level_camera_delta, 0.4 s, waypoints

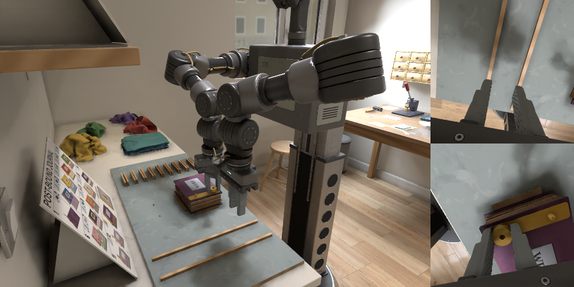R -13 474 808, 0 100 1, -94 0 -34, 23. L 52 419 615, 0 100 0, -47 0 88, 29. Base. Camera 1371, 0 36 93, 100 1 0

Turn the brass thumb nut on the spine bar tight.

R500500500499607501477 L500500501499500500500 B500500499
